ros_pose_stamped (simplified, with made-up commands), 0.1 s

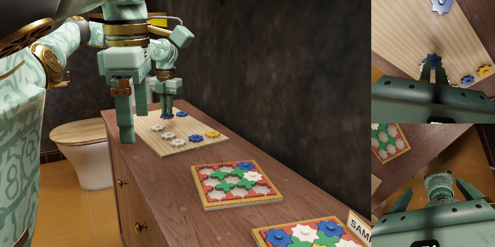R 412 3 1000, 0 0 -100, 0 -100 0, 110. L 400 570 825, 0 0 -100, 89 -45 0, 12. Base. Camera 515 -450 1169, -5 93 -36, 100 4 -3
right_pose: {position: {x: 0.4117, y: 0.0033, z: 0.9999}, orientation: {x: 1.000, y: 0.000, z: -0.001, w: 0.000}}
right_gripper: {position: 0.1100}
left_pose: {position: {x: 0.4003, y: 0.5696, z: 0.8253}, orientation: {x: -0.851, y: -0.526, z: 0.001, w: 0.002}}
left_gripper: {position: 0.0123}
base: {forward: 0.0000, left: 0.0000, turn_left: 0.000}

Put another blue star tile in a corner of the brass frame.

right_pose: {position: {x: 0.4117, y: 0.0033, z: 1.0000}, orientation: {x: 1.000, y: 0.000, z: 0.000, w: 0.000}}
left_pose: {position: {x: 0.4196, y: 0.5156, z: 0.8237}, orientation: {x: -0.855, y: -0.518, z: 0.001, w: 0.002}}
left_gripper: {position: 0.0004}
